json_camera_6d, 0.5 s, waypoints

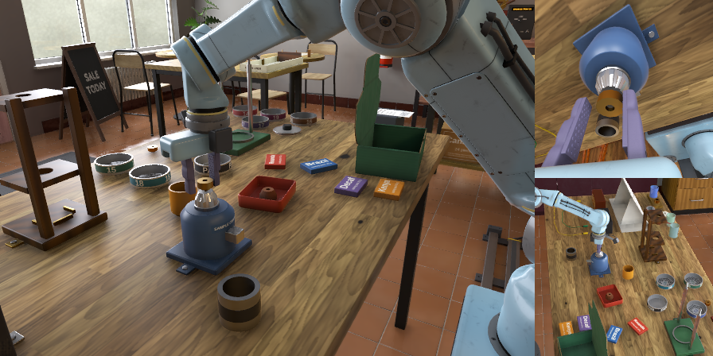R -93 1 679, 1 92 39, 74 -27 62, 36. Camera 401, -1 -92 -39
{"arm": {"position": [-0.093, 0.001, 0.679], "rotation": [-0.675, -0.282, 0.682, 0.738, -0.267, 0.620], "gripper": 0.036}}

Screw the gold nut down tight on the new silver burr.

{"arm": {"position": [-0.095, 0.001, 0.686], "rotation": [-0.891, -0.169, 0.421, 0.454, -0.339, 0.824], "gripper": 0.036}}
